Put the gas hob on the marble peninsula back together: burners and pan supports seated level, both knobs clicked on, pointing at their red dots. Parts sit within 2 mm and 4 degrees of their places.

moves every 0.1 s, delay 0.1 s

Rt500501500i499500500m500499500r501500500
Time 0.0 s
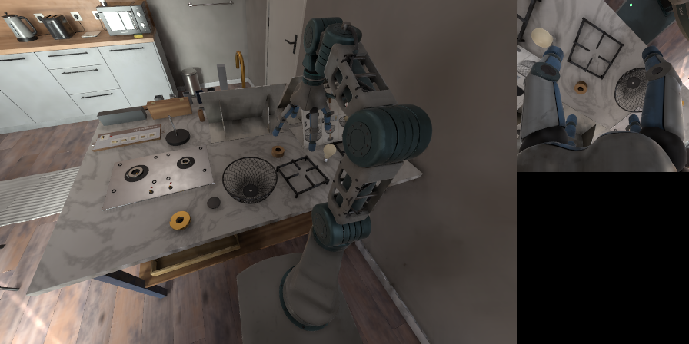C550 R535596378500600500402500481161t500407658i593500658m500593658r407500658e550550310 E489549

R497501498500501500500t500512500i488500500m500488500r512500500
R492503496500502500500
R483507492500504500500t500511500i489500500m500489500r511500500
R472510488500506500500t500510499i490500499m500490499r510500499
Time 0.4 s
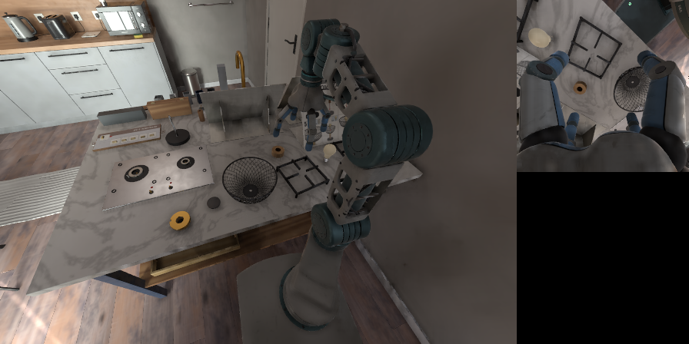C550 R531597376500600500401500485144t500419658i582500658m500582658r418500658e549550309 E489549

R461514482500508500500t500511500i489500500m500490500r511500500
R453518478500510500500t500511500i489500500m500489500r511500500
R448520475500512500500t500512500i489500500m500489500r511500500
R447520475500512500500t500511500i489500500m500489500r511500500
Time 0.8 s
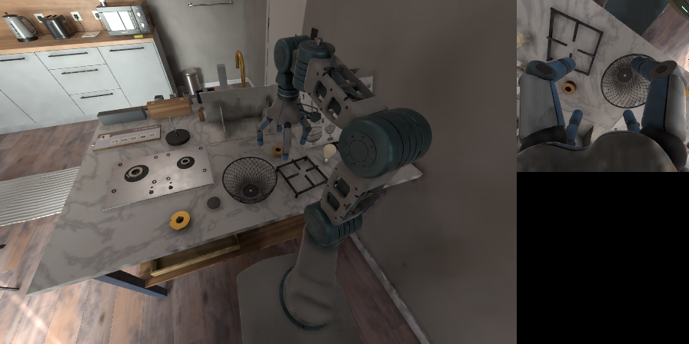C550 R512605367500600500400500500120t500432658i570500658m500570658r430500658e546550304 E489549

R446520475500512500500t500510500i489500500m500489500r511500500
R446519474500512500500t500505500i496500500m500496500r504500500
R446520474499512500500t500503500i496500500m500496500r504500500
R446520475499512501500
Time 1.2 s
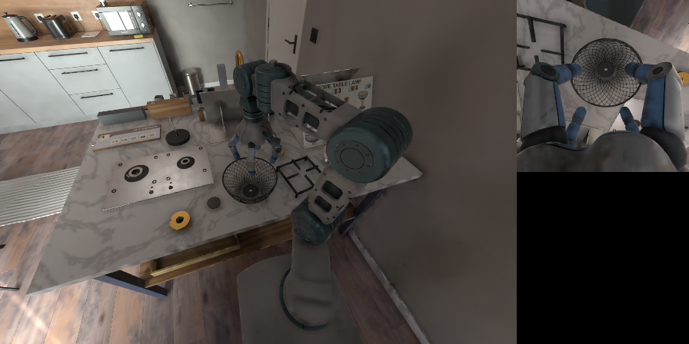C550 R488614356501600500402501519102t500441658i561500658m500562658r438500658e539550305 E489549

R446521475500512501500t500505499i492500499m500492499r508500499
R446521475500512501500t500501500i497500500m500497500r503500500
R446520475500512501500t500505499i493500499m500493499r507500499
R446520475499512501500t500498500i501500500m500501500r499500500
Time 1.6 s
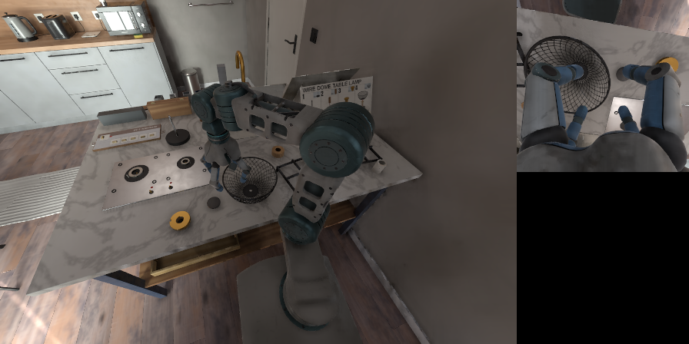C550 R468622347501600500406501534095t500443657i557500657m500557657r443500657e530550307 E489549

R446521475499512501500
R446521475500512501500
R447520476500512501500
R449519477500511501500
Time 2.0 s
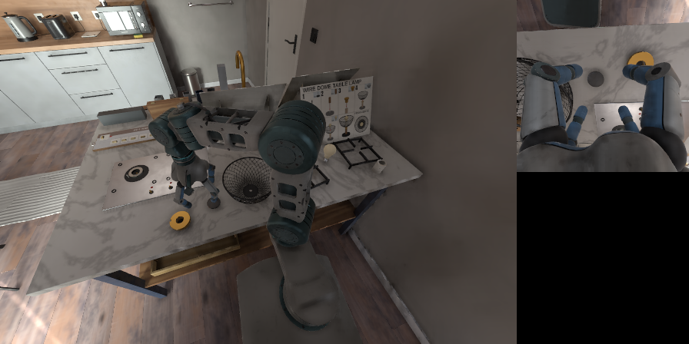C550 R444631335501600500414501551096t500442657i557500657m500557657r443500657e512550309 E489549

R455517480500510501500
R462515483500508501500
R473516488500506502500
R484519493
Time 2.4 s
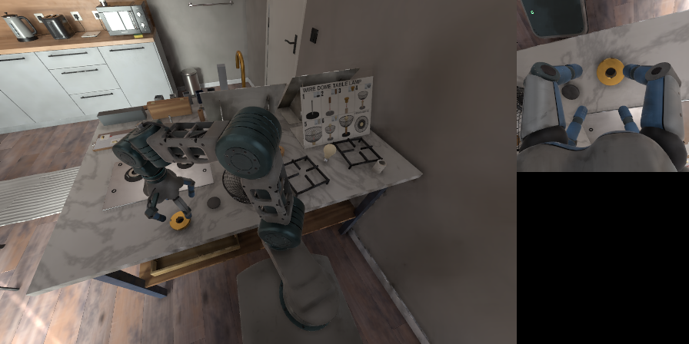C550 R426638327501600500422501563097t500442657i557500657m500558657r443500657e494553309 E489549

R493517497500502501500
R497513499
R499508500
hold
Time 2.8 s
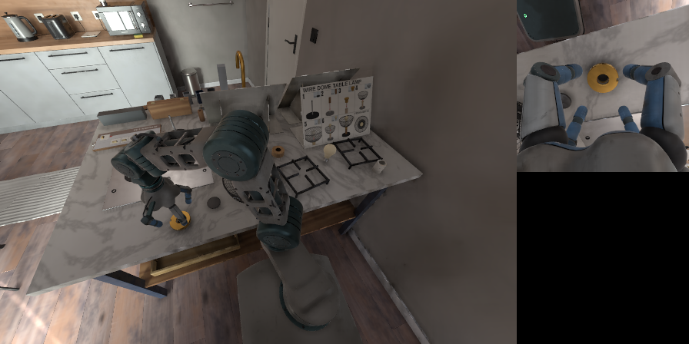C550 R423645325500600500424500565097t500442657i557500657m500558657r443500657e489554309 E489549

hold
hold
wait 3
R500504500
R500510499
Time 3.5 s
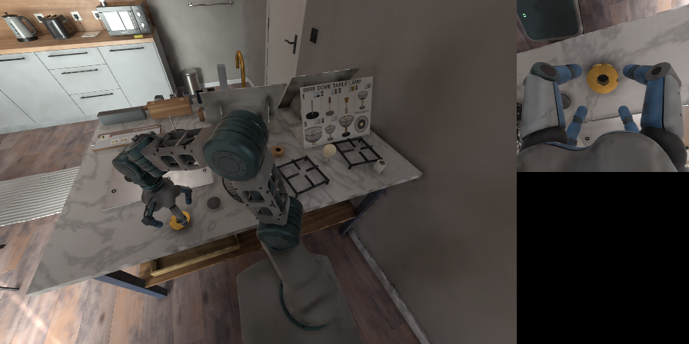C550 R423646325500600500424500565097t500442657i557500657m500558657r443500657e488554309 E489549

R501519499
R501526499
R500526500e492507506
R500521500500499500500
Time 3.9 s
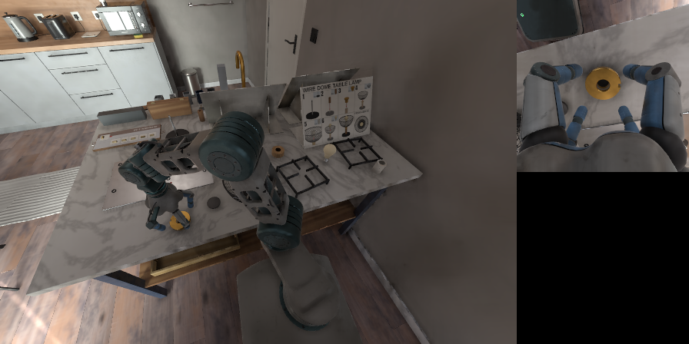C550 R423653325500600500424500565097t500442657i557500657m500558657r443500657e486556309 E489549

R501514500
R500509499
R500504500
hold
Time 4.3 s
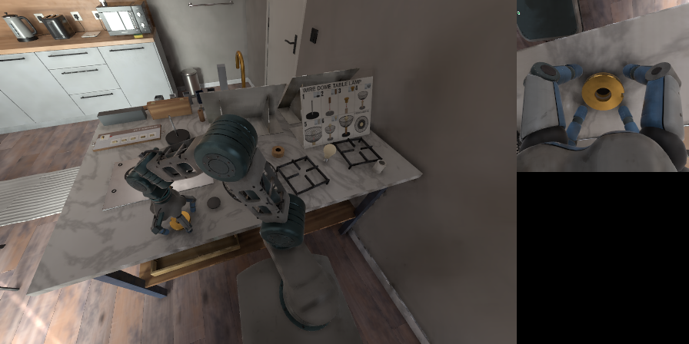C550 R423661325500600500423500564097t500442657i557500657m500558657r443500657e483558311 E489549

hold
hold
Rt500506500i494500500m500494500r506500500
Rt500512500i488500500m500488500r512500500
Rt500512500i488500500m500488500r512500500
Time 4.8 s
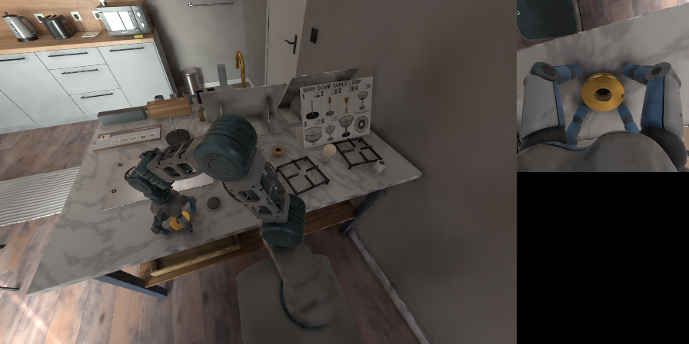C550 R423661325500600500423500564096t500443657i557500657m500557657r443500657e483558311 E489549

Rt500512500i488500500m500488500r512500500
Rt500512500i488500500m500488500r512500500
Rt500512500i488500500m500488500r508500500
Rt500504499i493500498m500493498r507500498
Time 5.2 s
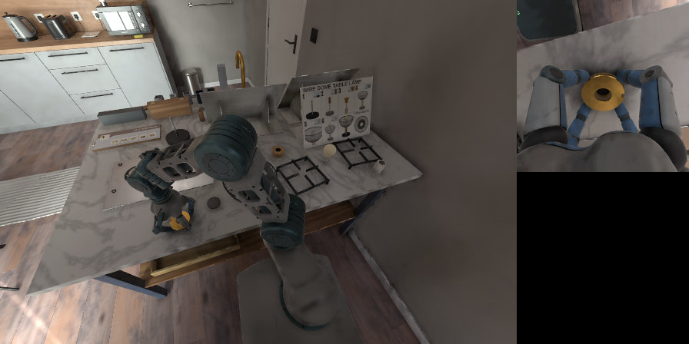C550 R423661325500600500423500564070t500456658i544500658m500545658r455500658e483558311 E489549

Rt500512496i479500493m500479493r521500493
Rt500521491i467500486m500466486r534500486
Rt500523491i464500485m500463485r536500485
Rm500464485
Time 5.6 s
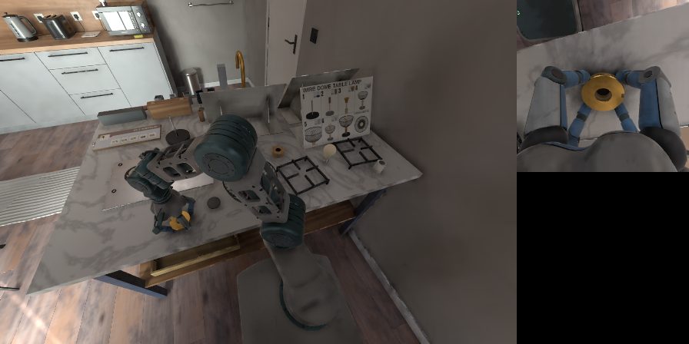C550 R423661325500600500423500564067t500458657i543500658m500544658r457500657e483558311 E489549

hold
hold
R500494500
R500486500
R500473500
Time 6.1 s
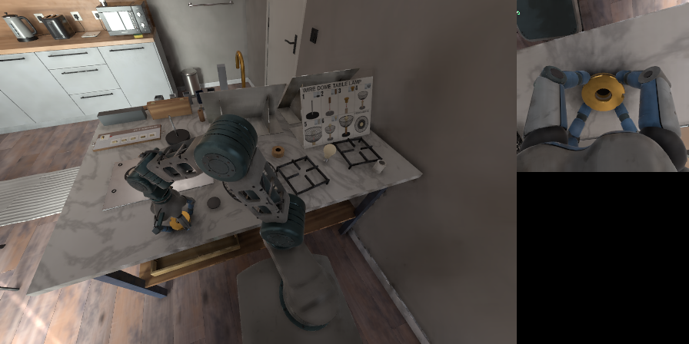C550 R423660325500600500423500564067t500458657i543500658m500544658r457500657e484558311 E489549

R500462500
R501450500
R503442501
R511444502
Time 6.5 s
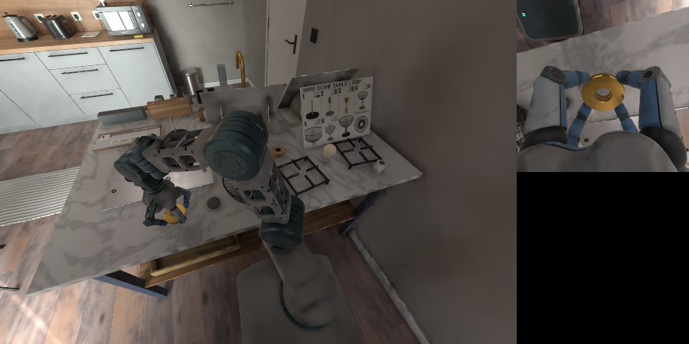C550 R423641325500600500423499564067t500458657i543500658m500544658r457500657e492553309 E489549

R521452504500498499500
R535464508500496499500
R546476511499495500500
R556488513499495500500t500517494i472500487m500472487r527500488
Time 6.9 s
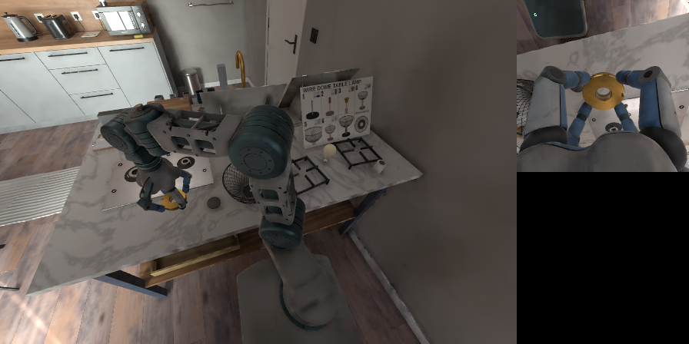C550 R432623327500600501421499562047t500467654i532500655m500533655r468500654e502551307 E489549

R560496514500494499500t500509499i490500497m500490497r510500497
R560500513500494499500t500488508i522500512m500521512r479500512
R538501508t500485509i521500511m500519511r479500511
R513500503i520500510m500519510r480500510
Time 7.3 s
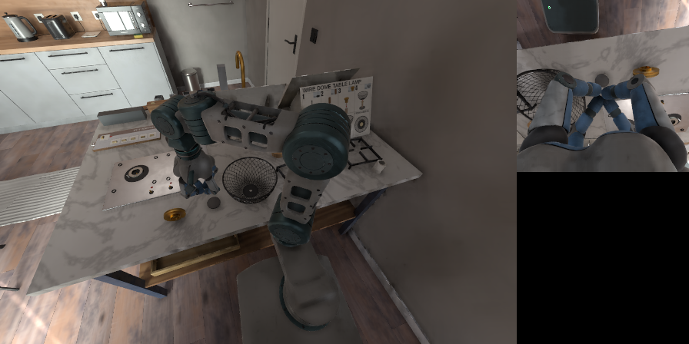C550 R457620333499600500416499555012t500482650i512500648m500513648r488500648e524550306 E489549

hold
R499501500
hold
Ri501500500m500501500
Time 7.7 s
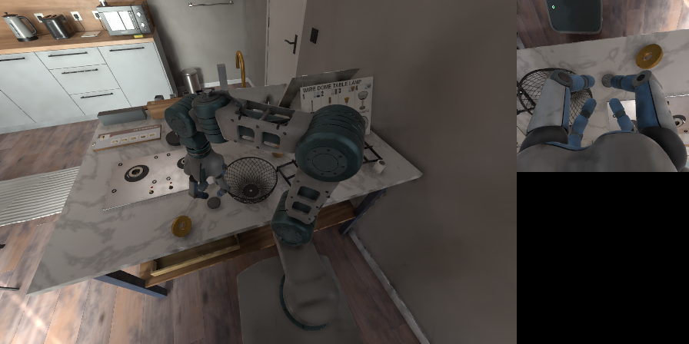C550 R460620333500600500416500555044t500468657i531500658m500531658r469500657e527550305 E489549

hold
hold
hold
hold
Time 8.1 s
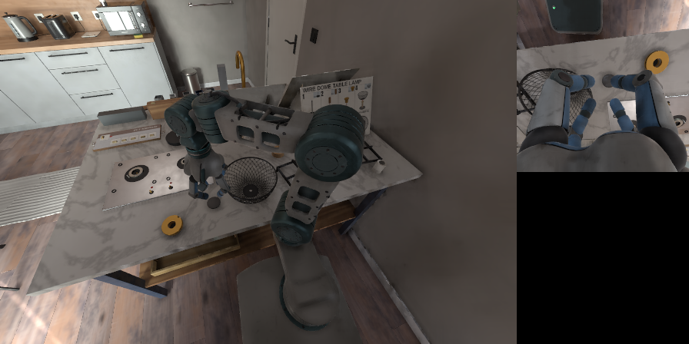C550 R460620333500600500416500555045t500468657i532500658m500532658r469500657e526550305 E489549

hold
R496502499500498500500t500498500i502500500m500502500r497500500
R491504497500495500500t500486500i514500500m500514500r485500500
R483507495500490500500t500474500i526500500m500526500r474500500
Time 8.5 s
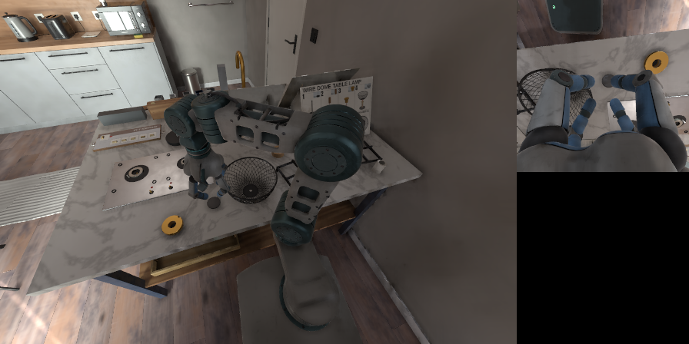C550 R459620333500600500416500554046t500468657i532500658m500532658r468500657e526550305 E489549

R475511493500485500500
R465516490500480500500
R458518488500477500500
R456520487500475500500t500499500
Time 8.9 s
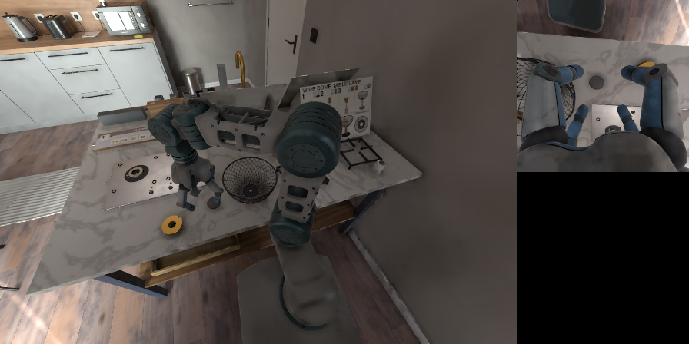C550 R446626329500600500405501530095t500442658i556500658m500557658r444500658e512550308 E489549

R456520487501475501500
R458519488501476501500
R461517489500478501500
R467516491500481501500
